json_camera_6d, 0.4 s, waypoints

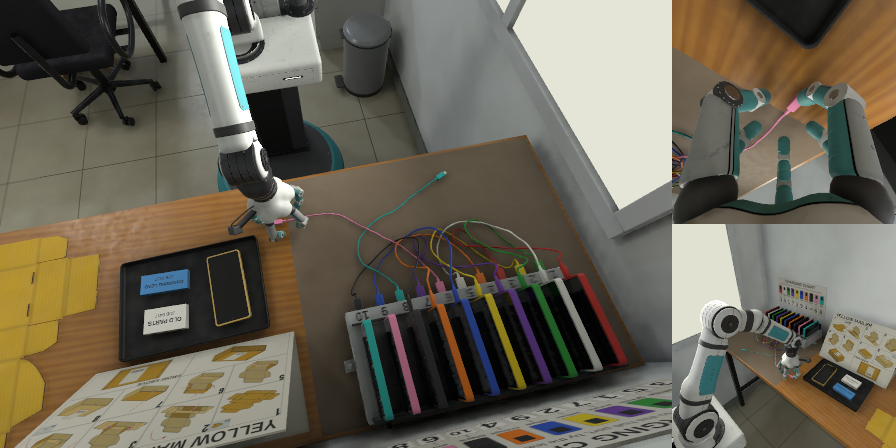R -125 -15 828, 14 36 92, 12 -93 35, 61, tips 0 -38 147, 36 -11 146, 22 31 146, -23 31 147, -37 -12 147. Base. Camera 1599, -2 -39 -92
{"arm": {"position": [-0.125, -0.015, 0.828], "rotation": [-0.983, -0.062, 0.174, 0.120, -0.930, 0.347], "gripper": 0.061, "thumb": [0.000, -0.038, 0.147], "index": [0.036, -0.011, 0.146], "middle": [0.022, 0.031, 0.146], "ring": [-0.023, 0.031, 0.147], "little": [-0.037, -0.012, 0.147]}, "base": [0.000, 0.000, 0.000]}

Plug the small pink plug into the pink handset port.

{"arm": {"position": [-0.125, -0.013, 0.835], "rotation": [-0.983, -0.063, 0.175, 0.121, -0.930, 0.346], "gripper": 0.061, "thumb": [0.000, -0.038, 0.147], "index": [0.038, -0.013, 0.147], "middle": [0.022, 0.031, 0.146], "ring": [-0.024, 0.032, 0.146], "little": [-0.037, -0.012, 0.147]}, "base": [0.000, 0.000, 0.000]}
